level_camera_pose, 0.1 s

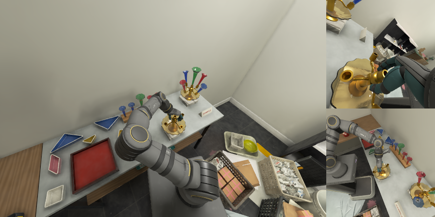R 94 616 439, -1 100 0, 100 1 -8, 40, tips 12 13 105, 20 65 105, 5 66 105. Camera 769, 2 76 65, 100 -3 0
R523654360499600500600501492040t500500500i500500500m500500500

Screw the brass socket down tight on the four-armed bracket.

R523654360500600500591500542040
